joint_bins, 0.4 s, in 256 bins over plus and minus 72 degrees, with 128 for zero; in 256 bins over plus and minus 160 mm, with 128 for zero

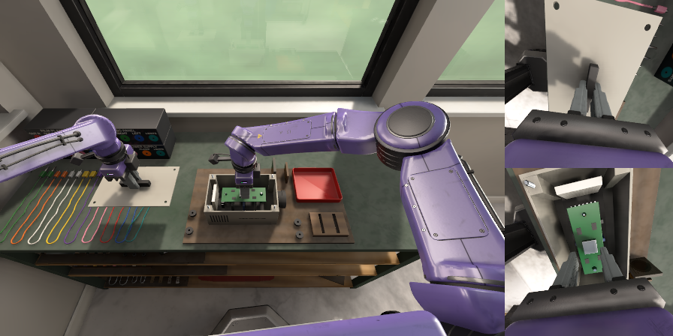R joints 104 13 58 85 86 75 -40, 509 -22 135, 0 0 -100, 100 -10 0, 42. L joints 111 54 55 93 -53 -86 -38, 538 319 179, 0 0 -100, 100 -9 0, 13. Torso joints 817. Base. Head -6 52. Camera 126 -7 727, 62 -6 -78, -10 -100 0

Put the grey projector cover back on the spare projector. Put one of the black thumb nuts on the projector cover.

133 139 126 143 127 127 106 114 128 118 127 132 129 132 139 20 128 128 128 128 128 128
